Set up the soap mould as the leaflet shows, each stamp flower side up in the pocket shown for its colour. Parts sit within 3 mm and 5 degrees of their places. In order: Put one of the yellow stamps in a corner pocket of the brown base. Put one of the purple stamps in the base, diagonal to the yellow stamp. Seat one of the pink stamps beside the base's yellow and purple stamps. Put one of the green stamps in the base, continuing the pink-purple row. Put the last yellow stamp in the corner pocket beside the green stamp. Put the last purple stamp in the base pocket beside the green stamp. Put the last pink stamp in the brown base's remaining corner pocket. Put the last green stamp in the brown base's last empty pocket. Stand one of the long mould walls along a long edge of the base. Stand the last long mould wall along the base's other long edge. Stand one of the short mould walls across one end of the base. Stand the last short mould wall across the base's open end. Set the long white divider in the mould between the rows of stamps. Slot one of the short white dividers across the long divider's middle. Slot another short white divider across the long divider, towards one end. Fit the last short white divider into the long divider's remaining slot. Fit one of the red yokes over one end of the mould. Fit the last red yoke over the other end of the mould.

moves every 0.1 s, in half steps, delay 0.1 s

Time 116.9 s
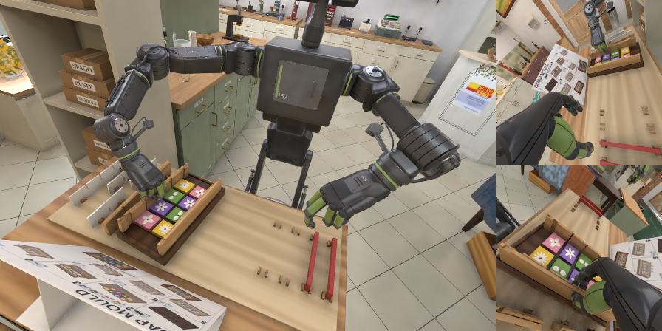C540 R441641377494600506588508454007t515536624i524557625m506558625r490543556l478541551e429568453 L552601331501600500599499517061t515491625i524416625m506416626r490460566l479461559e630584375

R492502507497500483500
R493504506497500488500
R497500501499500493500
hold
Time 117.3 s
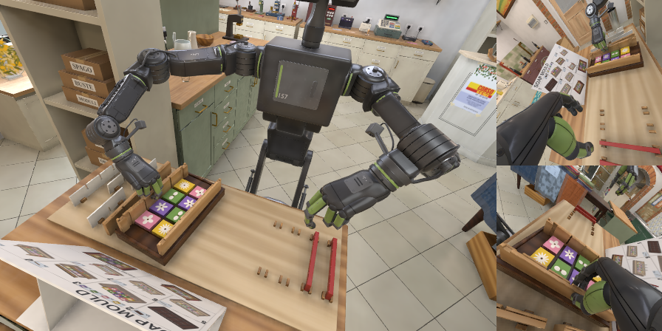C540 R440642377504600503589498454007t515536624i524557625m506558625r490543556l478541551e429572454 L552601331501600500599499517061t515491625i524416625m506416626r490460566l479461559e630584375

hold
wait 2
R501498503t503513496i498492497m499495498
Rt501504499i499497499m500498499
Rt500499500i500501500m500501500
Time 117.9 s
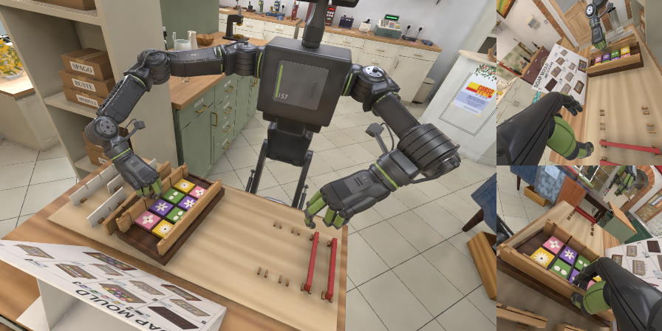C540 R440642377504600503589498454007t515535624i524557625m506558625r490543556l478541551e429572454 L552601331501600500599499517061t515491625i524416625m506416626r490460566l479461559e630584375

Rt500497500i500503500m500503500
Rt500495500i500505500m500505500
Rt500494500i500507500m500507500r500500503l500500503
Rt500496500m500504500r500499503l500499503
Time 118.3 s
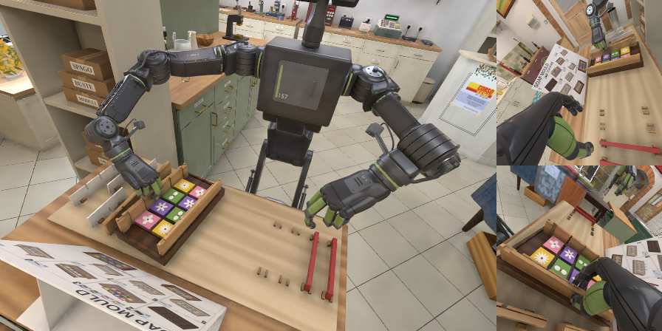C540 R440642377504600504589498454015t515531624i524562625m506562625r490543556l478541551e429572454 L552601331501600500599499517061t515491625i524416625m506416626r490460566l479461559e630584375

Ri500503500m500502501r500498507l501498506
Rr500499504l500499503
Rr500500504l500500503
Rr500500502l500500502
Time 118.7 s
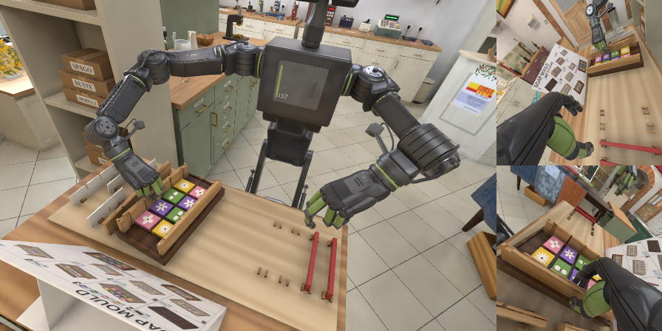C540 R440642377504600504589498454022t515528624i524566626m506566626r490541562l478540556e429572454 L552601331501600500599499517061t515491625i524416625m506416626r490460566l479461559e630584375

Rr500500502
Rr500500502
Rl501500501
Rr500499501
R504498502r500499501
Rl500499501
hold
R504496502
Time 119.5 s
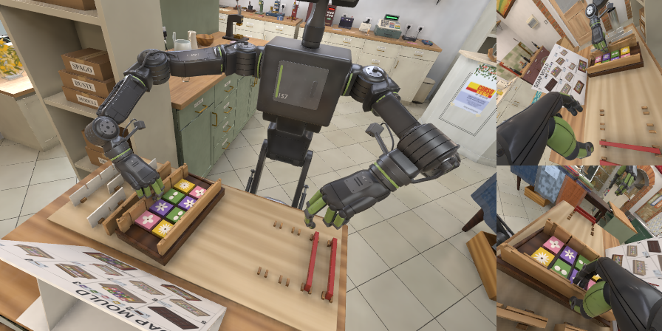C540 R440642377504600504589498454022t515528624i524566626m506565626r490540566l479539560e429572454 L552601331501600500599499517061t515491625i524416625m506416626r490460566l479461559e630584375

hold
hold
R502486501
R501472503
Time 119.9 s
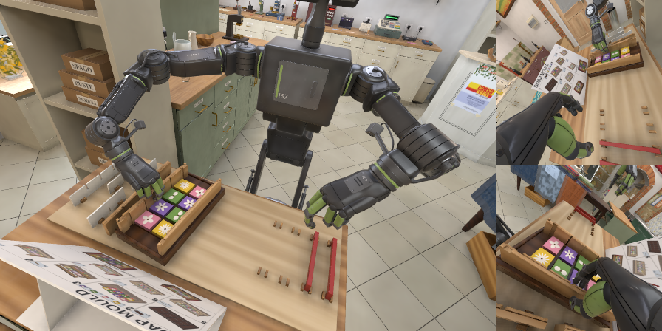C540 R440641377504600504589498454022t515528624i524566626m506565626r490540566l479539560e429571454 L552601331501600500599499517061t515491625i524416625m506416626r490460566l479461559e630584375

R500452509500498500500
R498442523499496502500t500498501i500502500m500502500
R495462555499494502500e484478550
R489494585498490504500t500498500i500501500e481488570
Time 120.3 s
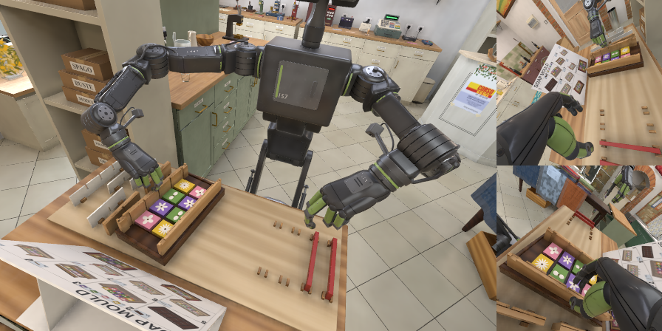C540 R439632383503600503590499456025t515527625i524567626m506567626r490540566l479539560e427567461 L552601331501600500599499517061t515491625i524416625m506416626r490460566l479461559e630584375

R486516597497488503500e482498578
R487524595497486503500
R490530579499488502500
R493528558499492502500
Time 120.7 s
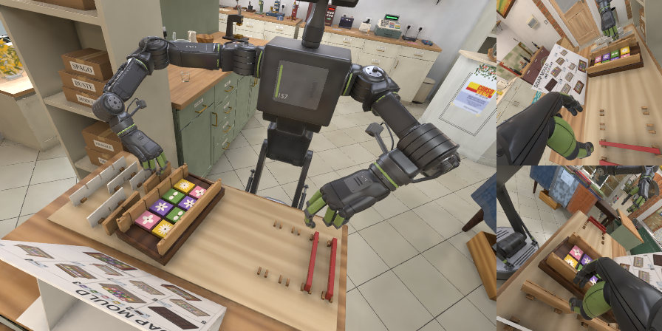C540 R436637402501600501593500464026t515526624i524567625m506567626r490540566l479539560e424567477 L552601331501600500599499517061t515491625i524416625m506416626r490460566l479461559e630584375

R498522534500494500500
R500514515
hold
hold
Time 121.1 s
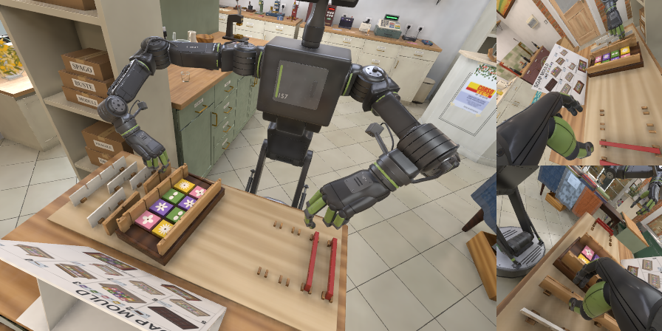C540 R435641406501600501594500467026t515526624i524567625m506567626r490540566l479539560e424568480 L552601331501600500599499517061t515491625i524416625m506416626r490460566l479461559e630584375

hold
R503518503499500502500
R503538503
R501536503
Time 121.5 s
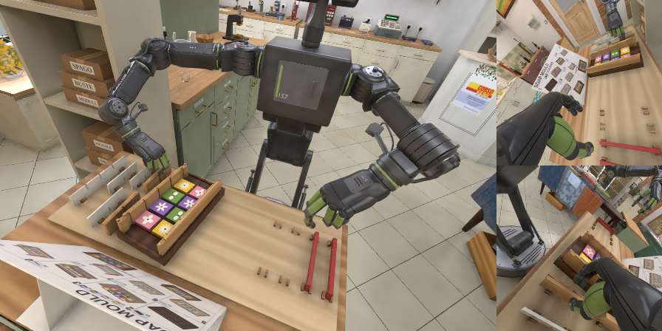C540 R435645407500600501594500467026t515526624i524567625m506567626r490540566l479539560e424570479 L552601331501600500599499517061t515491625i524416625m506416626r490460566l479461559e630584375

R502522501t500506500i500495500m500494500
R502510501t500510500
Rt500505500i500494500m500494500
Rt500504500i500494500m500494500
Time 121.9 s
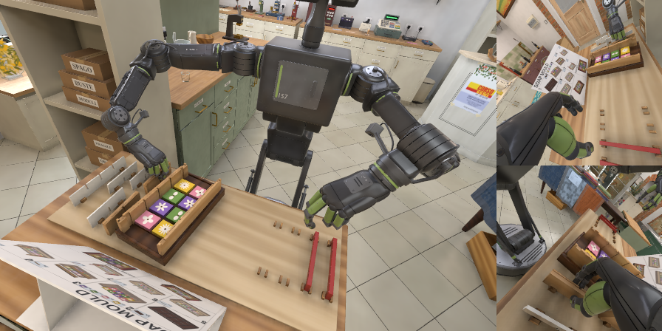C540 R435649407500600501594500467013t515533624i524562626m506562626r490540566l479539560e424571478 L552601331501600500599499517061t515491625i524416625m506416626r490460566l479461559e630584375

Ri500498499m500498499
Rt501506498i499497499m500497498r500500499l500501499
Rt501511497i499496499m500496498r500500497l501500497
Rt501511497i499495499m500495498
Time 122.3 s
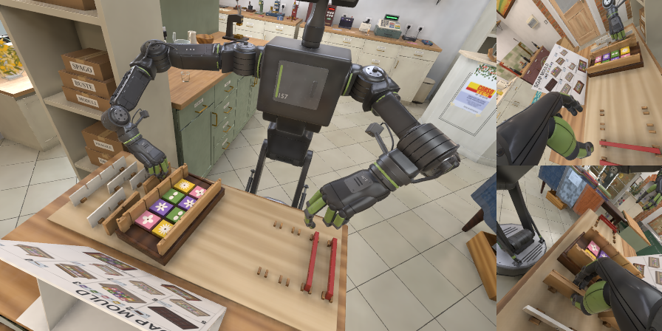C540 R435649407500600500594500467009t515535624i523559625m507559625r490540565l479539559e424571478 L552601331501600500599499517061t515491625i524416625m506416626r490460566l479461559e630584375

R504494502t501509497i499495498r500500497l501501497
R504484502t501509497i499494498m499494498r500500497l501501497
R502470501500504500500
R504448500500524500500r500500497l500500498
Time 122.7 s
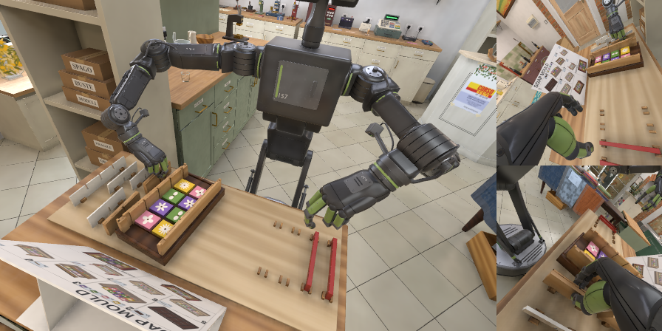C540 R435646407500600500594500466008t515536624i523558625m506558625r490540561l479540555e424570479 L552601331501600500599499517061t515491625i524416625m506416626r490460566l479461559e630584375

R508432502500546500500
R513422501500560500500r500501497l500500498
R521422498500566500500
R531426495500570500500
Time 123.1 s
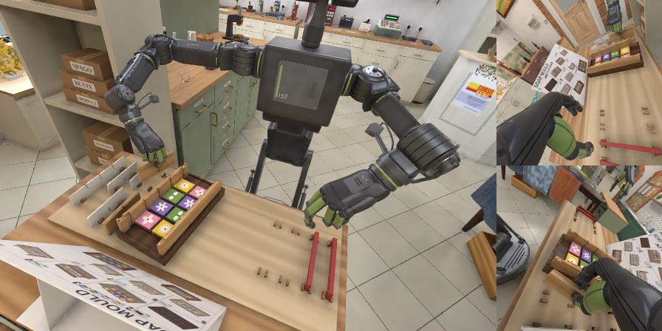C540 R437631406500600501573501432007t515536624i523558625m506558625r490541558l479540553e424567493 L552601331501600500599499517061t515491625i524416625m506416626r490460566l479461559e630584375

R541432492500570500500t500510497r500501498l500501499
R553448491500566500500
R560462488500562500500
R565476488501560498500r499501499l500501499
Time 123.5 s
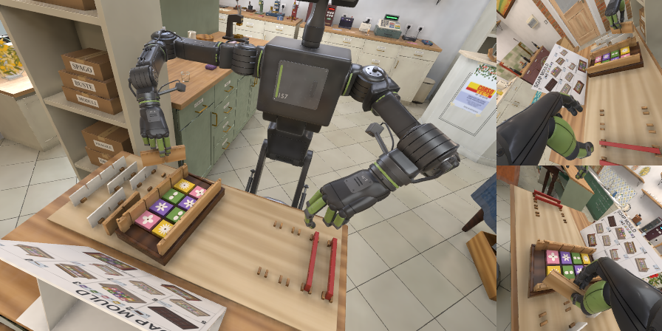C540 R447620404499600501532501405007t515536624i523558625m506558625r490542557l478541552e426567500 L552601331501600500599499517061t515491625i524416625m506416626r490460566l479461559e630584375

R567490489501558498500
R567500489500558500500
R568510487500562500500e490486427 Le498500499
R566516486500562500500
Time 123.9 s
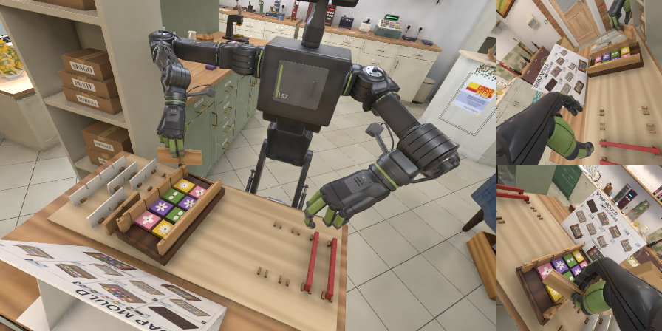C540 R461620402500600502490502401007t515536624i523558625m506558625r490542556l478542551e424565491 L552601331501600500599499517061t515491625i524416625m506416626r490460566l479461559e630584375

R557516487497556501500
R546518490497544501500
R528514496500528500500
R513508500500516500500
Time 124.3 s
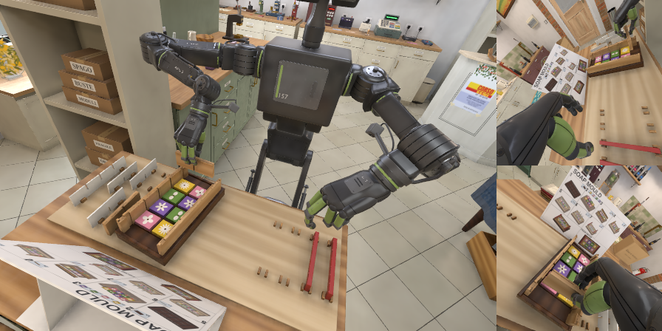C540 R471624400500600501458501409007t515536624i523558625m506558625r490542556l478542551e424564474 L552601331501600500599499517061t515491625i524416625m506416626r490460566l479461559e630584375

hold
hold
hold
R502498501
hold
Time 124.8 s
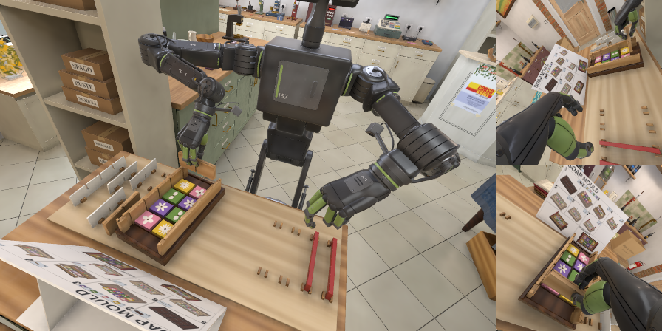C540 R471624400500600501456501410007t515536624i523558625m506558625r490542556l478542551e424564472 L552601331501600500599499517061t515491625i524416625m506416626r490460566l479461559e630584375

R504502502501500503500
R505508503
R505510503502500505500
R504510502
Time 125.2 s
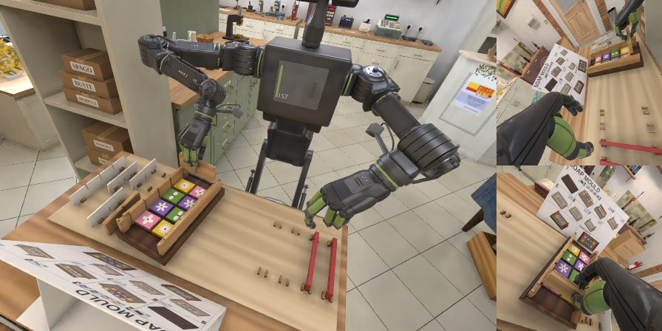C540 R472626400498600502456501410007t515536624i523558625m506558625r490542556l478542551e425565470 L552601331501600500599499517061t515491625i524416625m506416626r490460566l479461559e630584375

R502508501
R501508503
R501510503
R501510503
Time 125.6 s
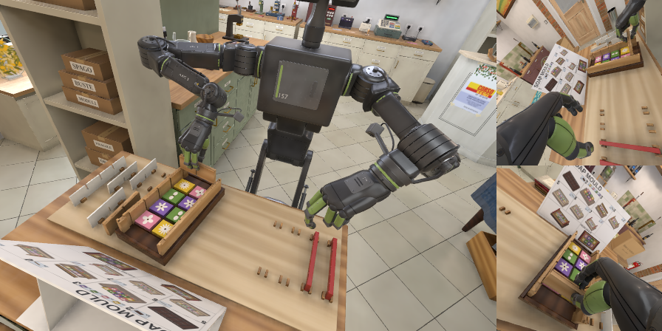C540 R472629400497600502456500410007t515536624i523558625m506558625r490542556l478542551e425566469 L552601331501600500599499517061t515491625i524416625m506416626r490460566l479461559e630584375

R502510501
R502508501
R501508503
R501508503
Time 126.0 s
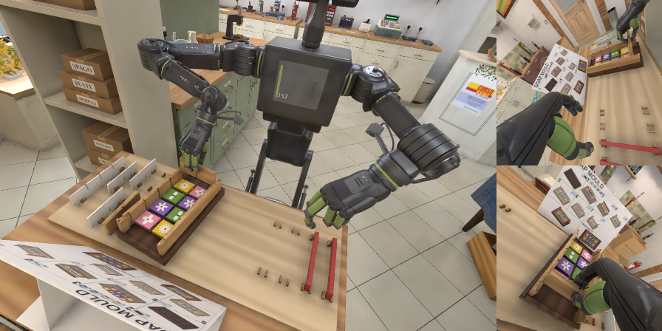C540 R472631400497600502456501410007t515535624i523558625m506558625r490542556l478542551e425567469 L552601331501600500599499517061t515491625i524416625m506416626r490460566l479461559e630584375

Rm500496498r500501500
hold
hold
R499512502499500497500
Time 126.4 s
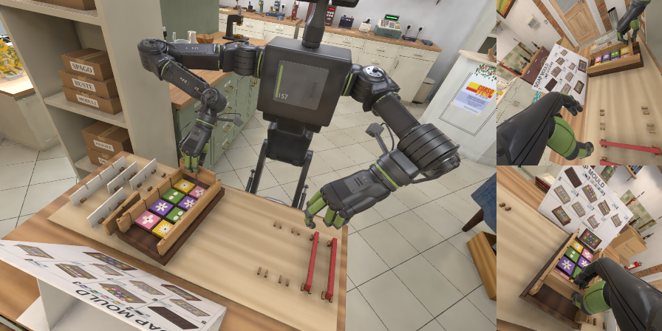C540 R472632400497600502456500410008t515536624i523558625m506558625r490543556l478542551e425567469 L552601331501600500599499517061t515491625i524416625m506416626r490460566l479461559e630584375

R499528502498500495500
R499538502
R502538501
R502528501e503508488
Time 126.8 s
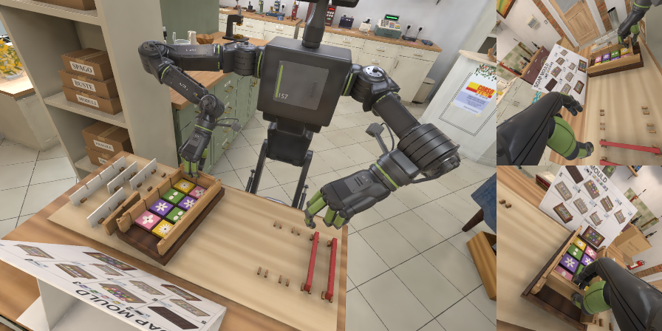C540 R471639400500600501456501410008t515536624i523558625m506558625r490543556l478542551e425570469 L552601331501600500599499517061t515491625i524416625m506416626r490460566l479461559e630584375

R502516501t500507498i500496498m500497499e502500490
R501506503t500502500i500499500m500499500
Rt500499500i500501500m500501500
Rt500497500i500503500m500503500
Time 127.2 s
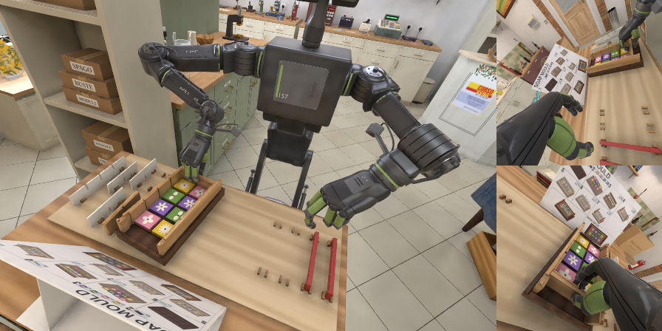C540 R471642400500600501456501410009t515534624i524559625m506559625r490543556l478542551e425570468 L552601331501600500599500517061t515491625i524416625m506416626r490460566l479461559e630584375

Rt500495500i500505500m500505500
Rt500495500i500506500m500506500r500498503l500498504
R502498501i500504500m500504500r500497504l500499503
Rr500499505l501498506
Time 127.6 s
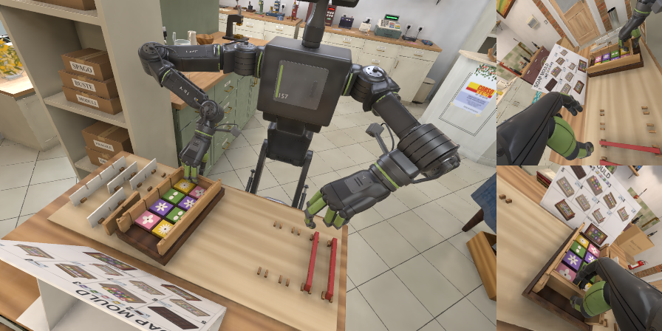C540 R471642400500600501456501410021t515529624i524565625m506565625r490541559l478540554e425570468 L552601331501600500599499517061t515491625i524416625m506416626r490460566l479461559e630584375

Rr500500503l501500503
Rr500500502l500500503
Rr500500502l500500502
Rr500500502
Rr500500502
R501496503r500500502l501500501
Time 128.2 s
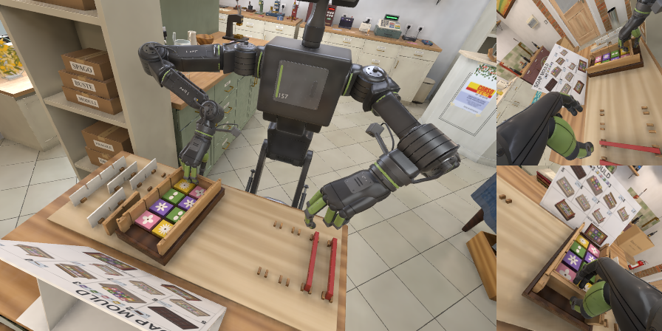C540 R471642400500600501456501410021t515529624i524565625m506565625r490541564l478540558e425570468 L552601331501600500599499517061t515491625i524416625m506416626r490460566l479461559e630584375

R501486503r500500502
R498474499500502500500
R488456492500514500500
R473446483500530500500
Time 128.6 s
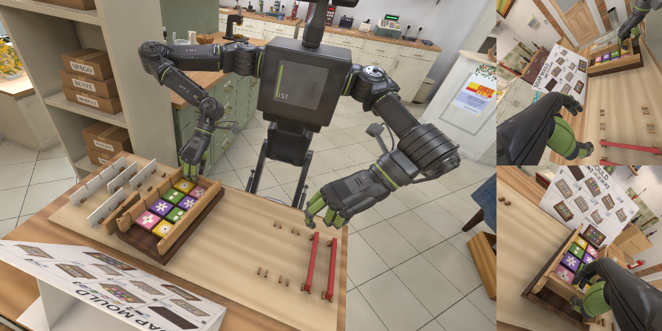C540 R470637399500600501452501412021t515529624i524565625m506565625r490541565l479540559e425569468 L552601331501600500599499517061t515491625i524416625m506416626r490460566l479461559e630584375

R451456468500546500500
R431474455500556500500r500499501
R421488451499560502500
R420494450499560502500e510494454
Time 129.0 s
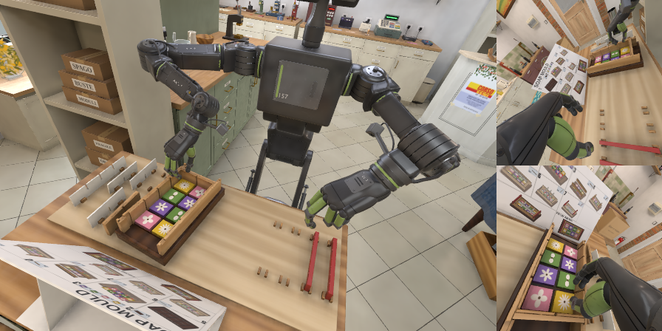C540 R457631390500600501422501437021t515529624i524565625m506565625r490540566l479540559e426567462 L552601331501600500599499517061t515491625i524416625m506416626r490460566l479461559e630584375

R421500451499560502500e513496449
R421502451499562502500e519500445
R421508452499562502500e522510442
R421510451499560502500e527508436
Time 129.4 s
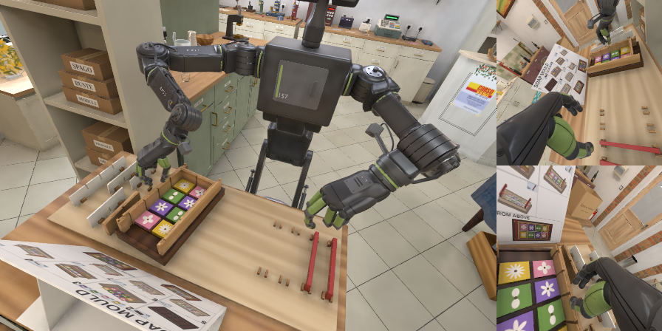C540 R439632379500600501402501478021t515529624i524565625m506565625r490540566l479540559e430567451 L552601331501600500599499517061t515491625i524416625m506416626r490460566l479461559e630584375

R422518453499560502500
R426520455499558502500
R438526463499552502500
R455526473497540501500
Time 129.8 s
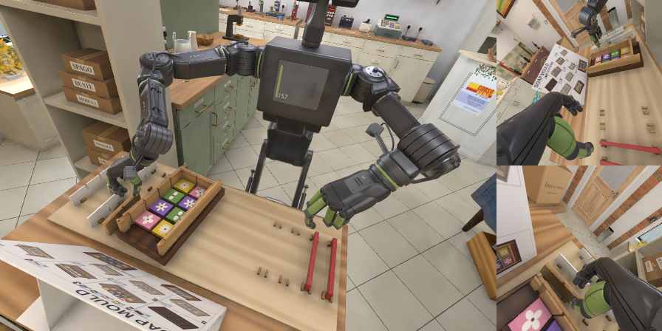C540 R424637368501600501402500520021t515529624i524565625m506565625r490540566l479540559e438571437 L552601331501600500599499517061t515491625i524416625m506416626r490460566l479461559e630584375

R475522486499526502500
R491514496499514502500
hold
hold
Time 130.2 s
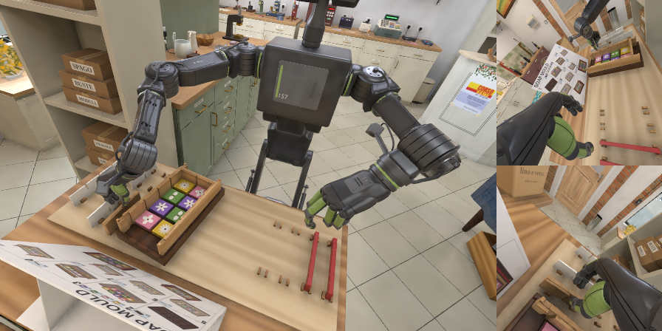C540 R420641366500600501406500533021t515529624i524565625m506565625r490540566l479540559e441574433 L552601331501600500599500517061t515491625i524416625m506416626r490460566l479461559e630584375

hold
hold
R499518502
R498538504
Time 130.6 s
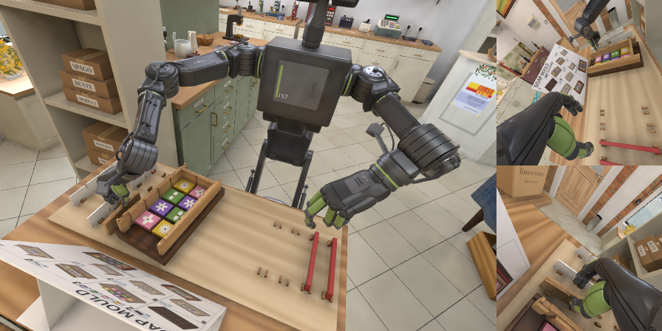C540 R420642366500600501406500533021t515529624i524565625m506565625r490540566l479540559e442574433 L552601331501600500599500517061t515491625i524416625m506416626r490460566l479461559e630584375

R500536504
R501522503t500505500i500496500m500495500
R502510501
R504502502i500496500m500495500
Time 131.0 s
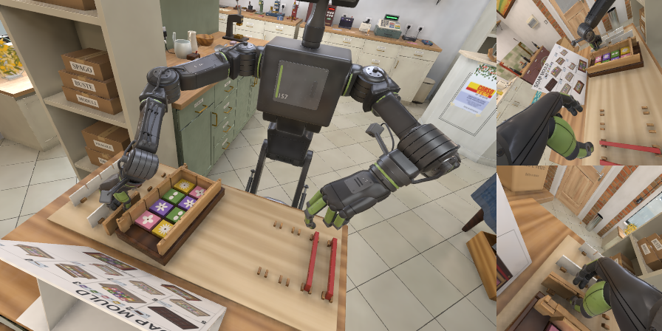C540 R420648366500600501406500533015t515532624i524562625m506562625r490540566l479540559e443578432 L552601331501600500599499517061t515491625i524416625m506416626r490460566l479461559e630584375

Rt500504500i500496500m500496500
Ri500496500m500497500
Rt501504499i500499500m500498499r500500499
Rt501508497i499498499m500496498r500500497l500500498
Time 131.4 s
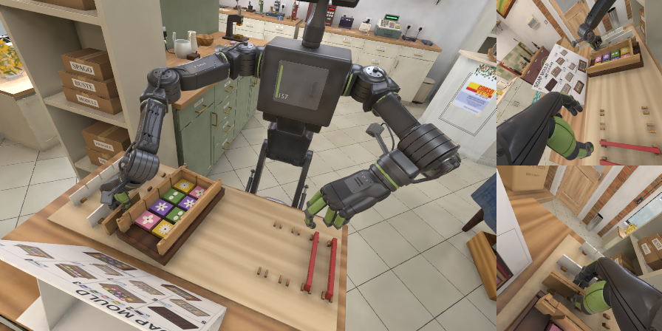C540 R420648366500600501406500533009t515534625i524559625m506559626r490540566l479540559e443578432 L552601331501600500599500517061t515491625i524416625m506416626r490460566l479461559e630584375

Rt501511496i499497498m500495497
R501496503t501509497r500500497l501500497
R501486503t501509498i499495499m499494498r500500497
R501470503500498500500r500500497l501501498
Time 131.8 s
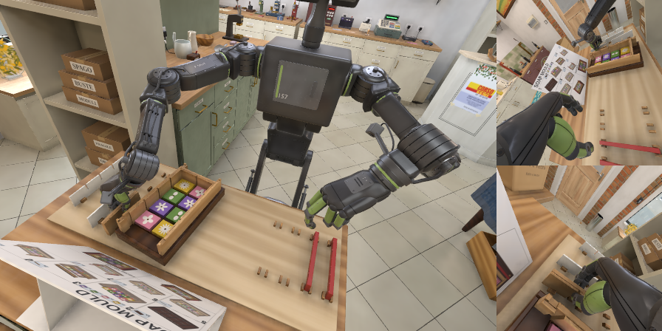C540 R420648366500600501406500533008t515536624i523559625m507559625r490540563l479540556e442577432 L552601331501600500599499517061t515491625i524416625m506416626r490460566l479461559e630584375

R501448503500490500500t501509497r500500497l500500498e489468510
R502428501500476500500r500500497l500500498
R507416499500458500500
R512412497500446500500i500496498r500501497l500501498
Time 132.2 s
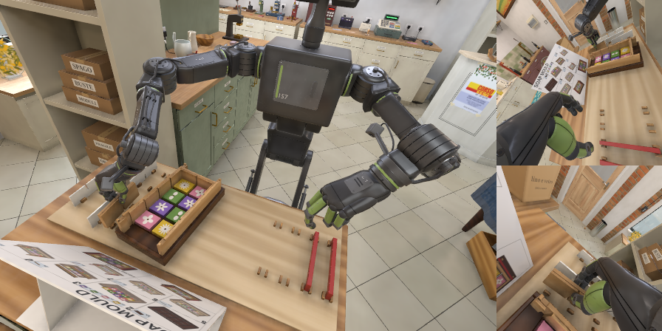C540 R420634366500600501401500515007t515536624i523559625m506558625r490540559l479540554e438569437 L552601331501600500599499517061t515491625i524416625m506416626r490460566l479461559e630584375

R518414489500440500500
R526420481500438500500
R539428472500436500500r500501499l500501499e491466520
R550440464500438500500e498470510
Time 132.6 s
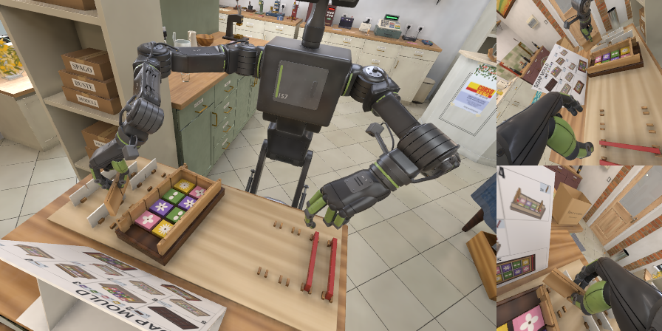C540 R426618362500600501405500470007t515536624i524559625m506558625r490541557l478541552e433562445 L552601331501600500599499517061t515491625i524416625m506416626r490460566l479461559e630584375

R559462457500438500500
R566486453501438498500t500509497r499501499l500500499
R566514453501438498500
R559536459498440499500
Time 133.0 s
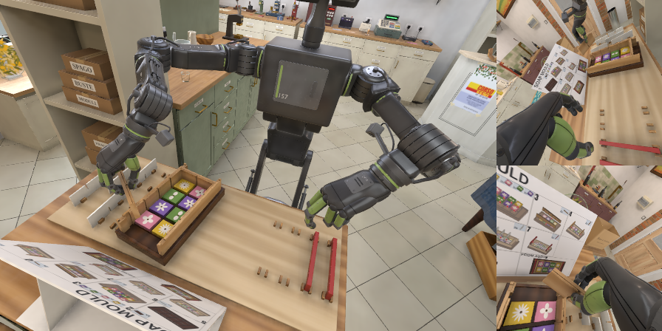C540 R439614352500600501428501430007t515536624i524559625m506558625r490542556l478542551e434561443 L552601331501600500599499517061t515491625i524416625m506416626r490460566l479461559e630584375

R541546473498448499500r500502499
R522546486498458499500e499522497
R509532495498474499500e500512500 Le500494500
R503516499498486499500
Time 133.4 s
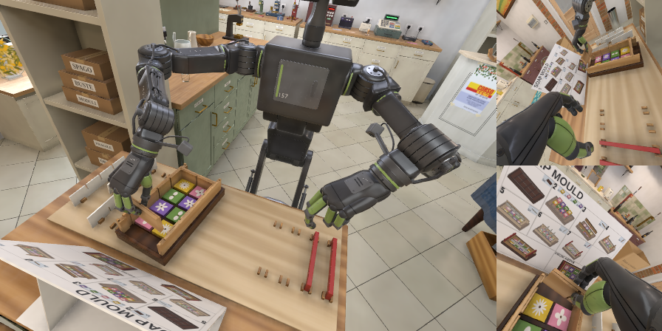C540 R445623347500600501454501411007t515536624i524559625m506558625r490543555l478542551e434564443 L552600331500600500599500517061t515491625i524416625m506416626r490460566l479461559e630583375

hold
R501498503
hold
hold
hold
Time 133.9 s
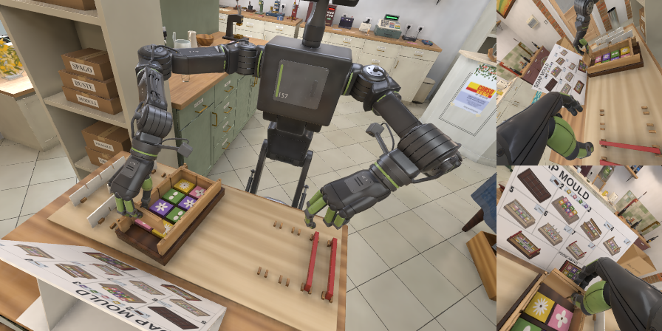C540 R445625347500600500456500410007t515536624i524559625m506558625r490543555l478542551e434565443 L552601331501600500599500517061t515491625i524416625m506416626r490460566l479461559e630583375

R503502503498498504500
R505506504497496505500
R505508504497496507500
R504508502497496507500
